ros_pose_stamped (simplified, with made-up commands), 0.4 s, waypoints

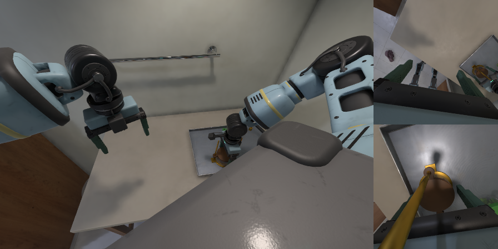R 332 -402 823, 0 0 -100, 91 -42 0, 100. L 431 -32 1091, 0 0 -100, 0 -100 0, 110. Base. Camera 124 -44 1409, 59 -38 -71, -54 -84 0
right_pose: {position: {x: 0.3317, y: -0.4024, z: 0.8230}, orientation: {x: -0.842, y: -0.539, z: 0.000, w: 0.001}}
right_gripper: {position: 0.0997}
left_pose: {position: {x: 0.4310, y: -0.0317, z: 1.0913}, orientation: {x: -1.000, y: 0.000, z: 0.000, w: 0.000}}
left_gripper: {position: 0.1100}
base: {forward: 0.0000, left: 0.0000, turn_left: 0.000}

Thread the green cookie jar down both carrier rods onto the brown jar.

right_pose: {position: {x: 0.3318, y: -0.4023, z: 0.8457}, orientation: {x: -0.840, y: -0.542, z: -0.002, w: 0.000}}
left_pose: {position: {x: 0.4309, y: -0.0317, z: 1.0918}, orientation: {x: -1.000, y: 0.000, z: 0.000, w: 0.000}}
base: {forward: -0.0007, left: -0.0001, turn_left: 0.000}
